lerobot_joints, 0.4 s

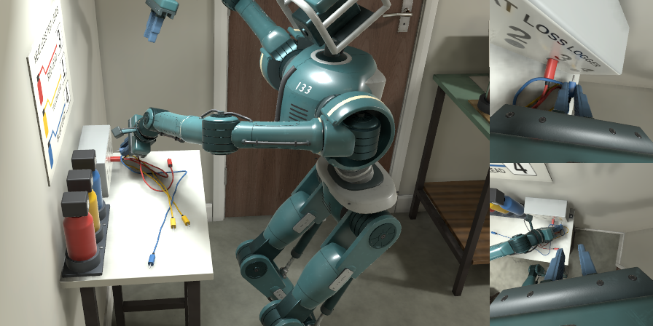R joints 145 67 -109 103 -73 96 -154, 432 -341 360, 38 7 -92, 17 -98 0, 27. L joints 89 -14 -111 59 -103 31 -92, 535 -252 53, 40 -58 -72, -12 -80 58, 12. Torso joints 330. Base. Camera 645 1280 966, -25 -81 -53, -96 28 3
{"right_j1.pos": 144.5, "right_j2.pos": 67.3, "right_j3.pos": -108.9, "right_j4.pos": 103.1, "right_j5.pos": -72.7, "right_j6.pos": 95.7, "right_j7.pos": -154.1, "right_grip.pos": 24, "left_j1.pos": 89.0, "left_j2.pos": -14.5, "left_j3.pos": -111.0, "left_j4.pos": 59.0, "left_j5.pos": -102.6, "left_j6.pos": 30.6, "left_j7.pos": -91.5, "left_grip.pos": 11, "t1.pos": 329.6, "forward.pos": 0.0, "left.pos": 0.0, "turn_left.pos": 0.0}

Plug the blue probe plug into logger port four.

{"right_j1.pos": 144.4, "right_j2.pos": 67.3, "right_j3.pos": -109.0, "right_j4.pos": 103.0, "right_j5.pos": -72.7, "right_j6.pos": 95.7, "right_j7.pos": -154.2, "right_grip.pos": 24, "left_j1.pos": 86.2, "left_j2.pos": -16.7, "left_j3.pos": -108.4, "left_j4.pos": 50.3, "left_j5.pos": -96.0, "left_j6.pos": 31.4, "left_j7.pos": -103.1, "left_grip.pos": 0, "t1.pos": 329.6, "forward.pos": 0.0, "left.pos": 0.0, "turn_left.pos": 0.0}
